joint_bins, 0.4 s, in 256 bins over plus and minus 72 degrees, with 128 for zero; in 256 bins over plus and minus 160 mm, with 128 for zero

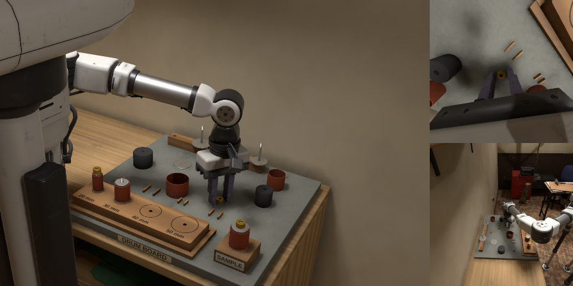R joints -42 93 99 113 91 81 53, 681 -107 838, 0 0 -100, -84 55 0, 27. Torso joints 628. Base. Camera -163 -486 1455, 80 38 -46, 46 -89 7

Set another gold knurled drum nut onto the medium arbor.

128 128 128 128 128 128 128 24 128 128 128 128
